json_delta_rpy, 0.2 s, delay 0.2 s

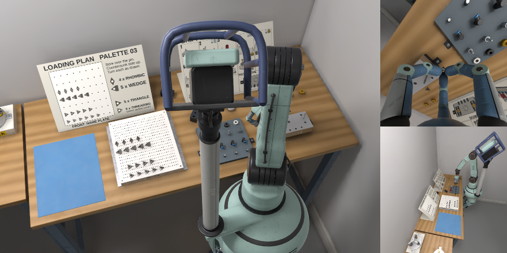R 244 -124 98, -1 -1 -100, 96 29 -1, 8, tips 0 -12 132, 10 6 132, -10 5 132. Base. Camera -523 416 1409, 53 -17 -83, -31 -95 -1

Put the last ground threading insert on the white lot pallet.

{"arm": {"position": {"x": 6.8, "y": 57.8, "z": -3.4}, "rotation": {"roll": 0.0, "pitch": -0.1, "yaw": 0.9}, "grip": 0.00}}
